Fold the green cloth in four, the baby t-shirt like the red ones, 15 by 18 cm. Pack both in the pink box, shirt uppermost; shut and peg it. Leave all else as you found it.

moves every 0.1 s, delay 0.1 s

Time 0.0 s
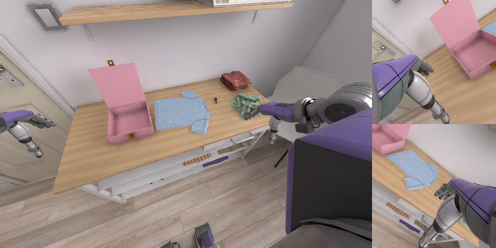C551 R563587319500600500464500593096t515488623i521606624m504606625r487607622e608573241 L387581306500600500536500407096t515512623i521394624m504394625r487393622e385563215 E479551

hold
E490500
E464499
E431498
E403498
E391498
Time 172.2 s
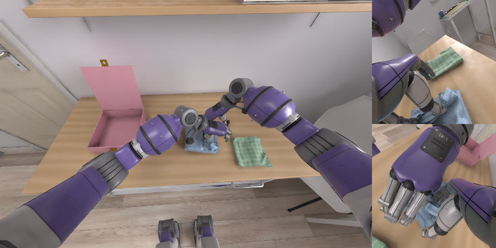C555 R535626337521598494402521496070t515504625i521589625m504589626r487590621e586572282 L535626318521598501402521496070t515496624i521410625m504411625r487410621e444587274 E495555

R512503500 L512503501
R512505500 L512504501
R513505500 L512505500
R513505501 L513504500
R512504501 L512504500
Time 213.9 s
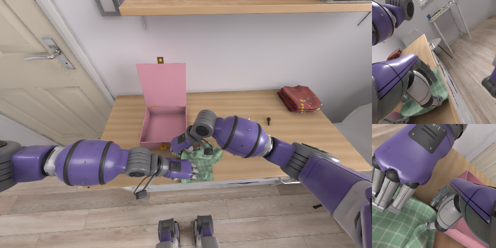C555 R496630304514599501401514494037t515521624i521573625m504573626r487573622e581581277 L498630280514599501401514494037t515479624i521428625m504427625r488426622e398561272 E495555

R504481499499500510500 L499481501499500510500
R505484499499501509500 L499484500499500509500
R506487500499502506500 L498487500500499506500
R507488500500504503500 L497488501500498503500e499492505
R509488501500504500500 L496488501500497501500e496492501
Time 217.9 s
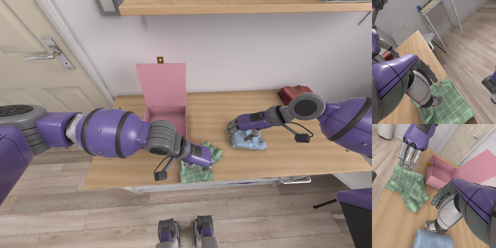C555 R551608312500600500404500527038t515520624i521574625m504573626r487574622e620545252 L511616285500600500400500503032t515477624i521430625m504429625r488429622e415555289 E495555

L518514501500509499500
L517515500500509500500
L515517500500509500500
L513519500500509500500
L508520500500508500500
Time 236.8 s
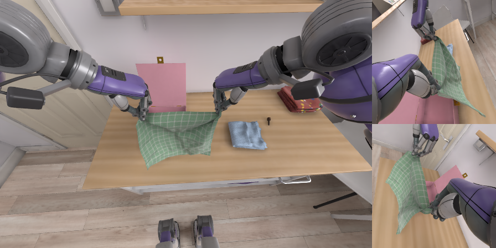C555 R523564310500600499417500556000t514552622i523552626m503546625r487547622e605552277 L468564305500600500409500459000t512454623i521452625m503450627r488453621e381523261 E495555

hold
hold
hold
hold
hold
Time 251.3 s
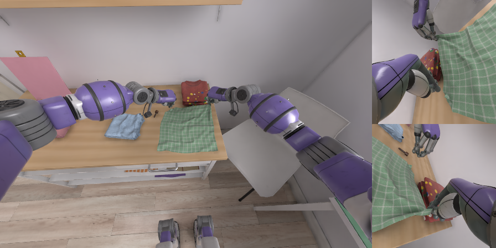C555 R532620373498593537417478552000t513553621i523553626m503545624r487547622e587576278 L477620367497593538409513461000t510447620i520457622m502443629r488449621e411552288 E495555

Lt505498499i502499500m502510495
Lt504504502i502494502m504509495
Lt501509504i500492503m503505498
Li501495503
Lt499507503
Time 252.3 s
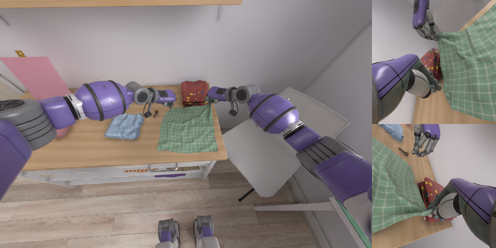C555 R532620373498593537417478552000t513554621i523553626m503545624r487547622e587576278 L477620367497593538409513461000t513450621i523454624m504446627r488449621e411552288 E495555

Lt498506502i503496502m500504498
Lt498505501
Rt507530480
hold
hold
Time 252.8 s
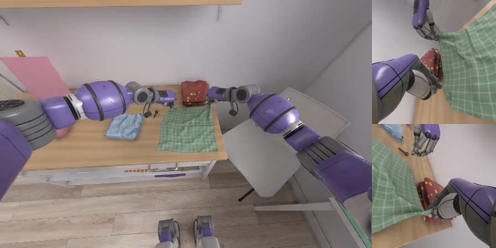C555 R532620373498593537417478552000t513554621i523553626m503545624r487547622e587576278 L477620367497593538409513461000t513452621i526450625m503448627r488449621e411552288 E495555

Li499500500
Li499501500
hold
hold
hold
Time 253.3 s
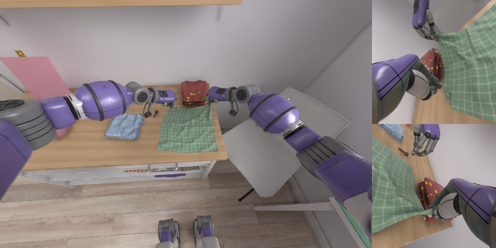C555 R532620373498593537417478552000t513555621i523553626m503545624r487547622e587576278 L477620367497593538409513461000t513453621i525451625m503448626r488449621e411552288 E495555

hold
hold
Li499501500
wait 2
Li499501500
L500500500500499500500t498503500i500501499m500501499
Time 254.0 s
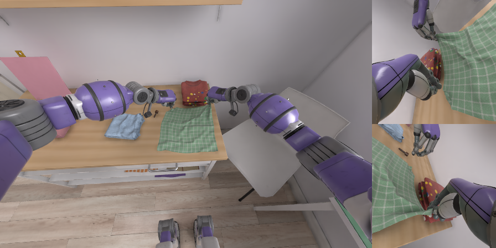C555 R532620373498593537417478552000t513555621i523553626m503545624r487547622e587576278 L477620367497593538409513461000t513453621i524451625m503448626r488449621e411552288 E495555

L500500501499496499500t498508501i500498500m500497499r500496501e501497502
L500500502497492498500t498515502i501491501m499489501r500491500
L501500503496490498500t499518502i502484502m499485502r500489500
L501501503496489498500t501513501i501483502m500490500r500491499
L500501503496488498500i500487500m501496499r500493500
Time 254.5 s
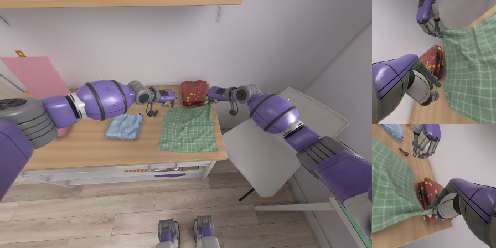C555 R532620373498593537417478552000t513555621i523553626m503545624r487547622e587576278 L477620368495594532415513449018t511471623i525440627m502435627r488438621e413552289 E495555

L499501503496487497500t502502501i499495499
L500502503496486497500t502500501i498499499m501500499
L500502504496486498500i498501499
L501503504495485498500i498500499
L500503504495484497500t501499500
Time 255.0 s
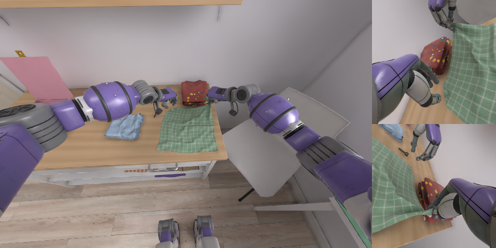C555 R532620373498593537417478552000t513555621i523553626m503545624r487547622e587576278 L477621370493597523431512428022t513472624i522436625m504435625r488434621e415556289 E495555

L500503505495483497500
L500503505495483497500
L500503505496482497500t501499501i499500501
L500505505497481497500
L500505506498480496500i499500500e512506503
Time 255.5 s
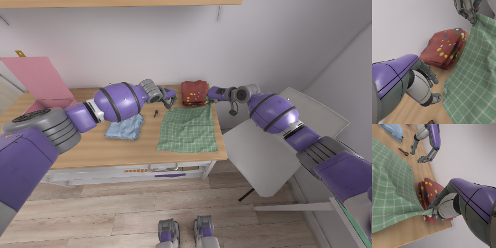C555 R532620373498593537417478552000t513555621i523553626m503545624r487547622e587576278 L476623372493599512458508410021t514471625i521435626m504435625r488434621e421561289 E495555

L502505506498481496500t501500500
L502505506498481497500
L503505505498481497500
L502506505498483497500
L501507504498483497500
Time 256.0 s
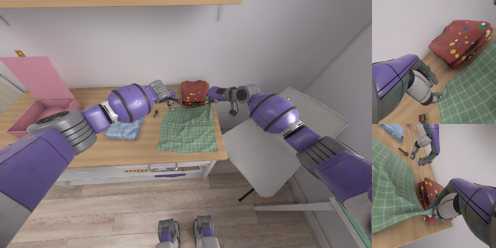C555 R532620373498593537417478552000t513555621i523553626m503545624r487547622e587576278 L478626374497600506491506401021t515471625i521435625m504435625r488434621e429564291 E495555

L501508503498484497500
L501507502499486498500
L500508501499489499500
L500509501500493499500
L501512500500497499500
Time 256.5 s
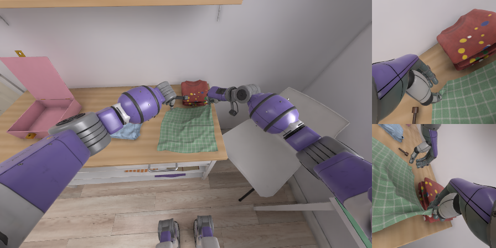C555 R532620373498593537417478552000t513555621i523553626m503545624r487547622e587576278 L478630375499600503514504401021t515471625i521435625m504435625r488434621e436566291 E495555

L500514500
L500515500
L500514500
L500509500
hold
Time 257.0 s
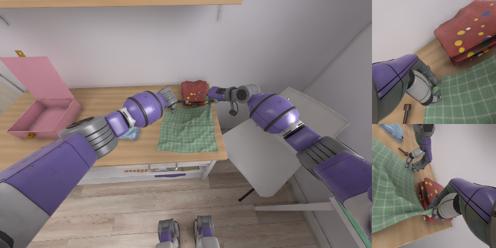C555 R532620373498593537417478552000t513555621i523553626m503545624r487547622e587576278 L478637375500600503515503401021t515471625i521435625m504435625r488434621e439569290 E495555

hold
Lt500499500m500501500
Lt500495500i500505500m500505500r500505500
hold
Lt500495500i500505500m500505500r500505500
Lt500495500i500505500m500505500r500505500
Lt500495500i500505500m500505500r500505500
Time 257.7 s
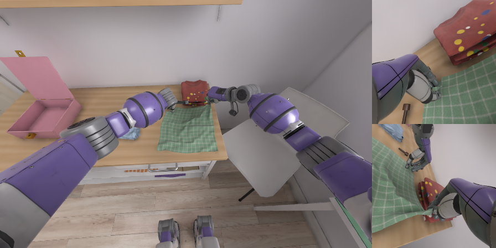C555 R532620373498593537417478552000t513555621i523553626m503545624r487547622e587576278 L478637375500600504515504401011t515466625i521440625m504440625r488440622e439569290 E495555

Lt500495500i500505500m500505500r500505500
Lt500495500i500506500m500506500r500505500
Lt500495500i500506500m500506500r500505500
Lt500494500i500506499m500506500r500505500
Lt500493499i500507498m500506499r500505500
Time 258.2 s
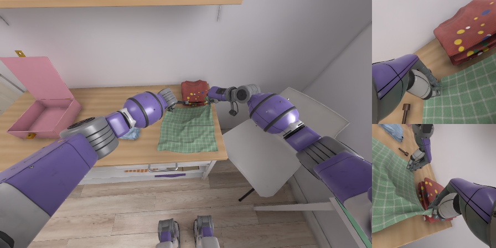C555 R532620373498593537417478552000t513555621i523553626m503545624r487547622e587576278 L478637375500600504515504401000t515461625i521447626m504448626r487448622e439568290 E495555

Lt500494499i500505499m500503499r500505500
Lt502478491i499514495m501508496
Lt504463481i497523489m502512493
Lt506454472i496527485m502515491
Li496526486
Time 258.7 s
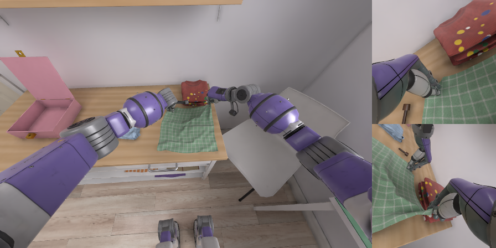C555 R532620373498593537417478552000t513555621i523553626m503545624r487547622e587576278 L478637375500600504515504401000t515457625i522451625m507450626r487453622e439568290 E495555

Lt507459475
hold
hold
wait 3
L499496501
L498491501
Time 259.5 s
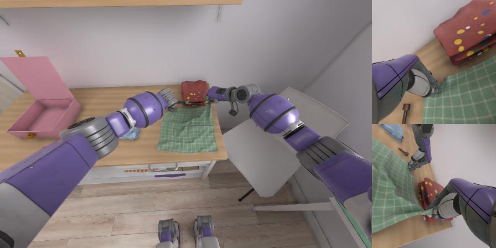C555 R532620373498593537417478552000t513555621i523553626m503545624r487547622e587576278 L478637375500600503515503401000t513455624i521451625m503450626r487453622e439568290 E495555

L496488501
L495487500
L495486499502503500500e484493500
L494485498504507500500
L491486497505510500500
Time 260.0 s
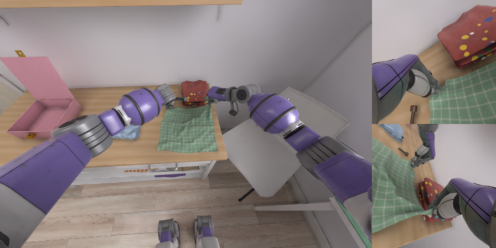C555 R532620373498593537417478552000t513555621i523553626m503545624r487547622e587576278 L476630375499600506512506401000t513455624i521451625m503450626r487453622e432566290 E495555

L490487495505511500500
L490489494505511500500
L491490494505509500500
L491492495504508500500
L492494495503507500500
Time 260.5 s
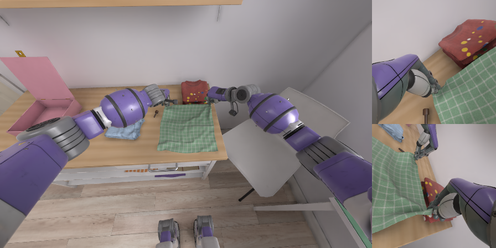C555 R532620373498593537417478552000t513555621i523553626m503545624r487547622e587576278 L471624373501599515494515401000t512454624i521452625m503450626r487453622e419565286 E495555

L495497496502504500500
hold
L500499500
hold
hold
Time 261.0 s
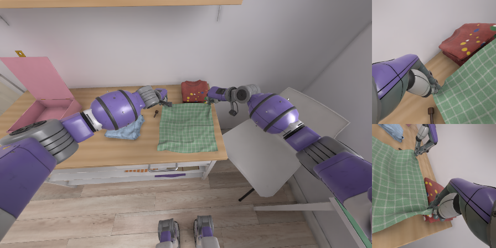C555 R532620373498593537417478552000t513555621i523553626m503545624r487547622e587576278 L469623372502599517489517402000t512454624i521452625m503450626r487453622e416564285 E495555

hold
R500496497 L498496497501501499500
R500493494 L497492493
R501491492 L496489491501501500500
R501491492 L497489491501502500500
R501491491 L497490491502502500500
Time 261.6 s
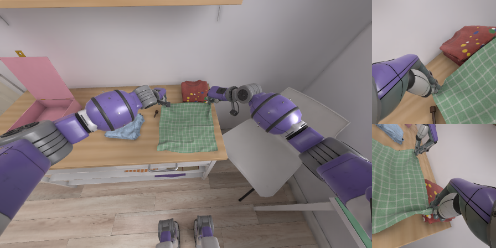C555 R532617370499593537417478552000t513555621i523553626m503545624r487547622e589575276 L469619369502598518488519403000t512454624i521452625m503450626r487453622e412563282 E495555

R500492491 L497490490
R500492490 L497490489501501500500
R500492489500499501500 L497490488501502499500
R501492488 L497492487502502499500
R501493488 L498492486502502500500e487496493
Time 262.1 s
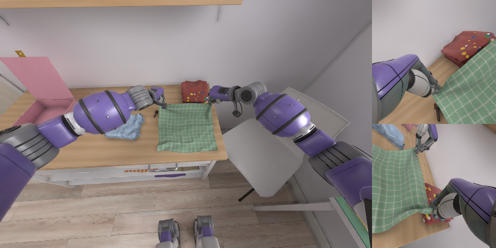C555 R532613365498593537417477551000t513555621i523553626m503545624r487547622e594574273 L467614364504598521485521403000t512454623i521452625m503450626r487453622e406563278 E495555

R500495487 L497493486502502500500e487495493
R501496486 L497494485502502500500
R501496485 L498496483
R501498482 L498498482502501499500
R501499481 L498498481502501499500
